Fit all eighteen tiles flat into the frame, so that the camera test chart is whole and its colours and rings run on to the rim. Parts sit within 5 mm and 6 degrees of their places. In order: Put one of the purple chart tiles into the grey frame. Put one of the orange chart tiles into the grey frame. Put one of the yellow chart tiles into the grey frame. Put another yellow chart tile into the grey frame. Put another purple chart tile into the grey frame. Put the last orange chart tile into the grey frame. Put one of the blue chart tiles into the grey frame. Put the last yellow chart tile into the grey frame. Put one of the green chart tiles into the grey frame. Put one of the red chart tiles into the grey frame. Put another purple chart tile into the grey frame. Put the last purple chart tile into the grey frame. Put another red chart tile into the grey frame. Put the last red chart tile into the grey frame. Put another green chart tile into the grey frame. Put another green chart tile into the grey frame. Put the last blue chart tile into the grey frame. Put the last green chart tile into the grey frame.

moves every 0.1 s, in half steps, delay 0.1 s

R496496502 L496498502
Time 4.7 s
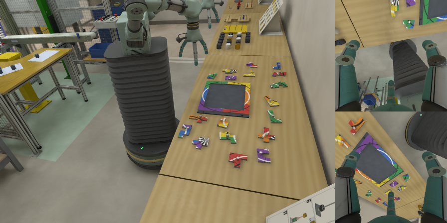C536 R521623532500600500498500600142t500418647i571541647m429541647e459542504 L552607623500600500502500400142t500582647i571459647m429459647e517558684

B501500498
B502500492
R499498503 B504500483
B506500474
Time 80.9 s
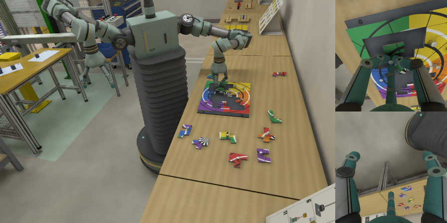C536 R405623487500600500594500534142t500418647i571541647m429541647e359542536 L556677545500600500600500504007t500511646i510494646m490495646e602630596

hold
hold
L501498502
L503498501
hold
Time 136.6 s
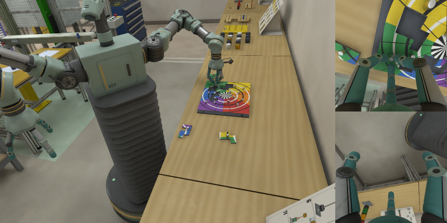C536 R375623382500600500589500546142t500418647i571541647m429541647e323542425 L554676558500600500555500417017t500517646i514492646m486492646e508591603

L503476561500416500500t500501501e460508518
L504488576500394500500m499499501e454520520
L504494585500382500500e449530523
L505498591500376500500
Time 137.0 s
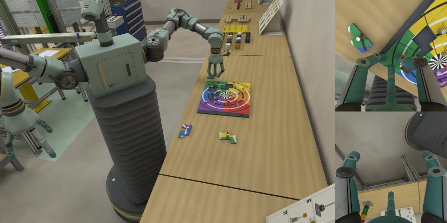C536 R375623382500600500589500546142t500418647i571541647m429541647e323542425 L555671568500600500589500455022t500519647i516490646m483491647e499592607

L504500589500376500500
L505504582500386500500
L503506570500402500500e473526509
L503516552500428500500e481532507
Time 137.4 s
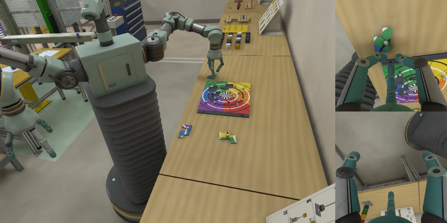C536 R375623382500600500589500546142t500418647i571541647m429541647e323542424 L556672583500600499597500523023t500519647i516490646m483490647e493596609

L502524535500452500500
L500520518502474499500
hold
hold
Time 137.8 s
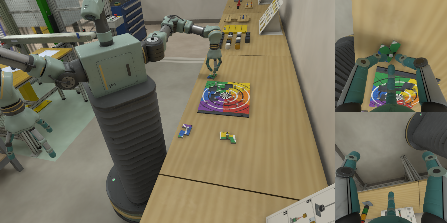C536 R375622382500600500589500546142t500418647i571541647m429541647e323542424 L557675588500600500587500550023t500519647i516490646m483490647e492601610

L498498501500500500500
hold
hold
L498512501
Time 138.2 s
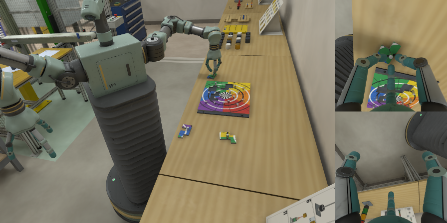C536 R375623382500600500589500546142t500418647i571541647m429541647e323542424 L557676589500600500586500550023t500519647i516490646m483490647e492601610

L497526499t500495500i497502501m504502500
L497534499t500494500m505503500
L497530499t500494500i496503500m505503500
L498518501t500494500i495503500m505503500
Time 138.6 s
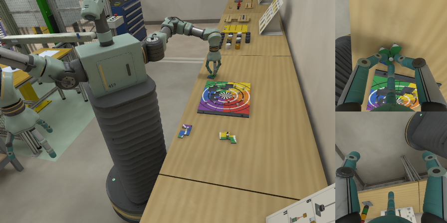C536 R375623382500600500589500546142t500418647i571541647m429541647e323542424 L556680588500600500587500550015t500514647i514492647m486492647e492603610

Lt500494500i495503500m505503500
Lt500496500i495503500m506503500
Lt500497498i495503497m505503497
Lt500493495i490506493m510506493
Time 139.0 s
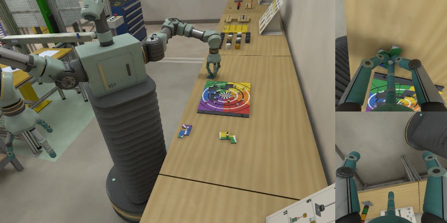C536 R375623382500600500589500546142t500418647i571541647m429541647e323542424 L556681588500600500587500550008t500511648i511494648m489494649e492604610

L498498501t500488493i485508490m515509490
L500486500
L499472498t500489494m514508491
L496452484500498500500
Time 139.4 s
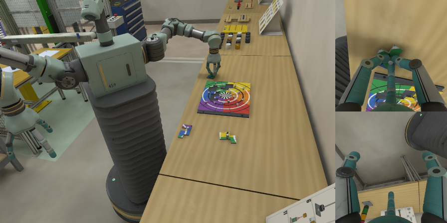C536 R375623382500600500589500546142t500418647i571541647m429541647e323542424 L557681588500600500587500550007t500510646i510494647m490494647e492603610

L493440463500494500500e504472498
L489442432500490500500e510480497
L487456406500486500500e525492492
L483474381500482500500e538506490
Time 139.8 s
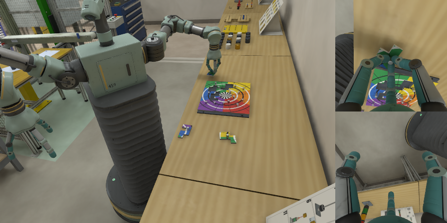C536 R375623382500600500589500546142t500418647i571541647m429541647e323542424 L556673583500600500585500553006t500510646i510494647m490494647e492599610

L482488368500480500500e553520485
L481496367498480501500
L483504375498480501500
L485506398498484501500
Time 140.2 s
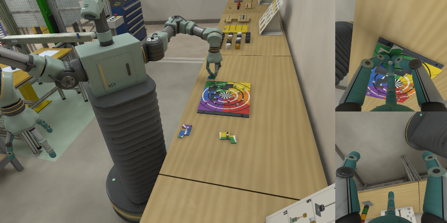C536 R375623382500600500589500546142t500418647i571541647m429541647e323542424 L553670559500600500578500563006t500510646i510494647m490494647e503603606

L488506426500488500500
L491512455
L495520476498496501500
L497528490
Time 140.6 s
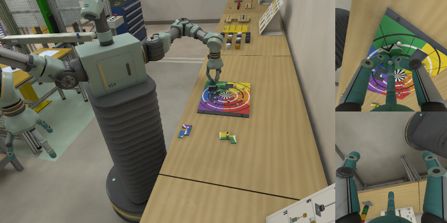C536 R375623382500600500589500546142t500418647i571541647m429541647e323542424 L551672547500600501574499568006t500510646i510494647m490494647e510605603

L499530498
L498522501
L498512501
hold
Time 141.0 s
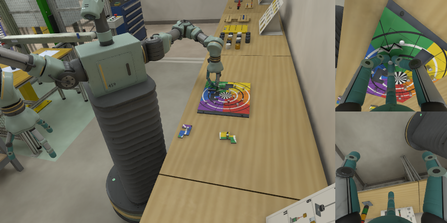C536 R375623382500600500589500546142t500418647i571541647m429541647e323542424 L551677546499600500573501568006t500510646i510494647m490494647e511607603

hold
hold
L499498503500498500500
L501502502500496500500
L501508502t500491495m515507491e500514500
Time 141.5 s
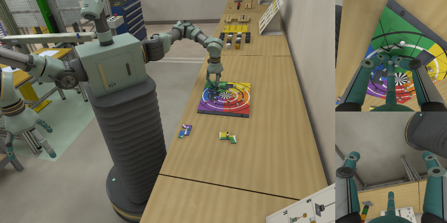C536 R375623382500600500589500546142t500418647i571541647m429541647e323542424 L551677546500600500573501569006t500510646i510494647m490494647e511607603

L501512502
L499512503
L499508503
L498504501
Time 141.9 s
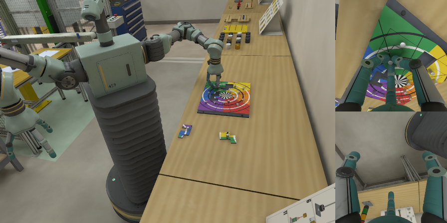C536 R375623382500600500589500546142t500418647i571541647m429541647e323542425 L551679546500600500572501569006t500510646i511494647m490494647e511609602

hold
hold
L498498501
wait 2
Lt500495498i492503496m508504496
L498500501t500499500i499500500m501500500
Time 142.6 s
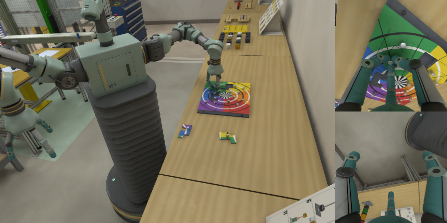C536 R375623382500600500589500546142t500418647i571541647m429541647e323542425 L551680546500600500572501569006t500510646i511494647m490494647e511609602

Lt500502500i501499500m499499500
L498496501t500503500i502499500m498499500
L498482501t500504499i503498499m497498499
L499464498t500507500i506497500m494497500
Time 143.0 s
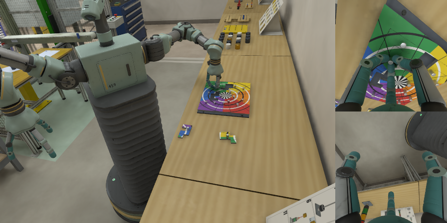C536 R375623382500600500589500546142t500418647i571541647m429541647e323542425 L551680546500600500572501569012t500513647i513493647m488493647e511609602

L501452484500502500500i504497500m496497500
L503450461502504499500m497498500
L506462426500508500500
L505474397500512500500e587502446
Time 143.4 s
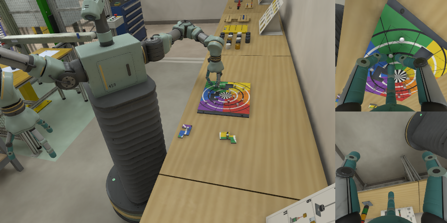C536 R375623382500600500589500546142t500418647i571541647m429541647e323542424 L552673542500600500573500568023t500519647i517490647m483490647e516606600

L500482375500514500500e603508429
L492484363500516500500e611510409
L479486359500516500500
L468488359499518498500
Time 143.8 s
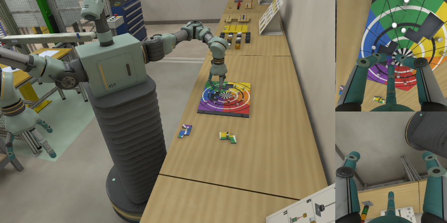C536 R375623382500600500589500546142t500418647i571541647m429541647e323542424 L552670524500600500578500563023t500519647i517490647m483490647e529607590

L453490365499518498500
L443492367498518501500
L430496372498516501500
L421500376498516501500
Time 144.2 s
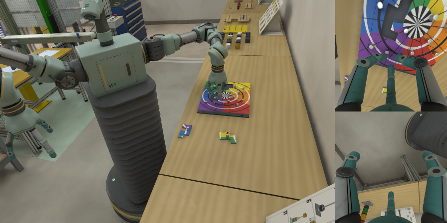C536 R375623382500600500589500546142t500418647i571541647m429541647e323542424 L546669500500600500584499555023t500519647i517490647m483490647e547605570

L407502381500516500500
L398504383498518501500
L383506386498518501500
L375510392498516501500e519494301
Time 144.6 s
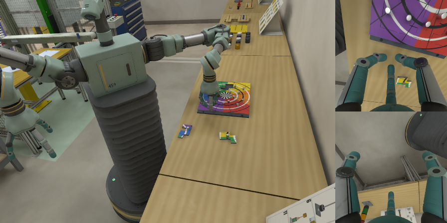C536 R375623382500600500589500546142t500418647i571541647m429541647e323542425 L531669479501600501589499546023t500519647i517490647m483490647e558602543

L375510406498514501500
L385512421500512500500
L412518443498510501500
L438524464
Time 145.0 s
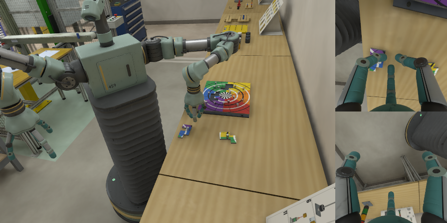C536 R375623382500600500589500546142t500418647i571541647m429541647e323542425 L509672461501600500593499537023t500519647i517490647m483490647e560603504

L468520485499504503500
L487510495
hold
hold
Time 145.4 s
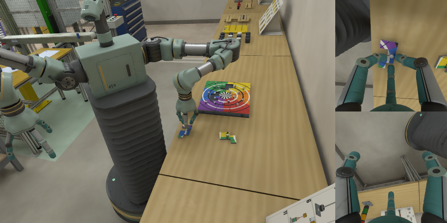C536 R375623382500600500589500546142t500418647i571541647m429541647e323542425 L503675457500600500594500535023t500519647i517490647m483490647e558605499

hold
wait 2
L501498502
L502500504
hold
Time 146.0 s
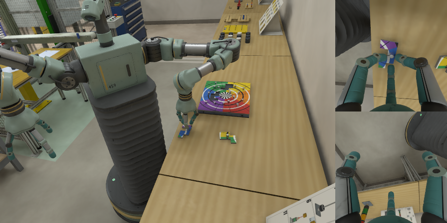C536 R375623382500600500589500546142t500418647i571541647m429541647e323542425 L503675457500600500594500535023t500519647i517490647m483490647e558605499

hold
hold
L500512500
L500526500t500496500i496502500m504502500
L500534500t500495500i495503500m504503500
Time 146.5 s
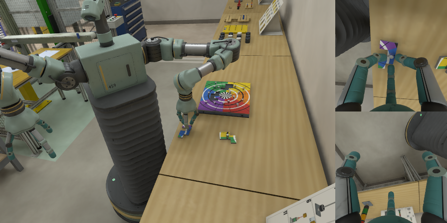C536 R375623382500600500589500546142t500418647i571541647m429541647e323542425 L503676457500600500594500535023t500519647i517490647m483490647e558606499

L501532502t500495500m504503500
Lt500495500i495503500m505503500
L499508503t500495500i495503500m505503500
L499500503t500495500i495503500m505503500
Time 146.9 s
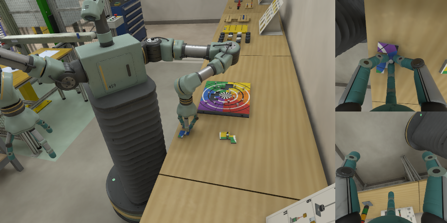C536 R375623382500600500589500546142t500418647i571541647m429541647e323542425 L504681457500600500594500535012t500513647i512493647m487493647e558609499

Lt500498499i497502498m503502498
Lt500494496i492505495m508504495
L499498503t500490494i487508491m513507491
L501486502t500489494i486508491m514508491
